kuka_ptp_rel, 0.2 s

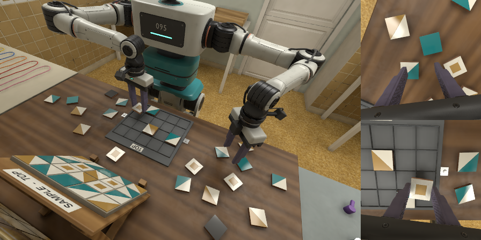R joints 96 13 -95 109 -85 85 -77, 344 4 60, -1 -1 -100, -13 -99 1, 47. L joints 87 83 -87 111 -90 90 -25, 382 427 54, 0 0 -100, 79 62 0, 62. Torso joints 351. Base. Camera 792 360 555, -66 -24 -71, -42 90 9

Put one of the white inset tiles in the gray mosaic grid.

R: PTP_REL {A1 -0.66, A2 -4.29, A3 0.36, A4 -4.80, A5 0.04, A6 0.07, A7 -4.51}
R: GRIP(37.3)
L: PTP_REL {A1 -0.95, A2 2.71, A3 0.56, A4 -4.30, A5 0.28, A6 -0.62, A7 -3.77}
